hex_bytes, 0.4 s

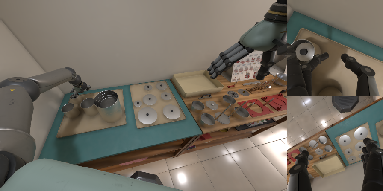R 312 204 286, 0 100 0, -98 0 18, 126, tips 0 -75 145, 23 74 147, 0 74 147, -23 74 147. L -526 643 646, -25 87 42, 85 0 52, 29, tips 0 24 145, 23 -98 133, 0 -23 147, -23 -98 134. Base. Camera 752, 0 74 67, 100 0 0

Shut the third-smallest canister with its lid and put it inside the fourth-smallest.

80B8047FB8008008000008008008008008008008008008008008008006C5C7A7A47E6812811C4A8008008008007F37F28008008008007F07EE800800800
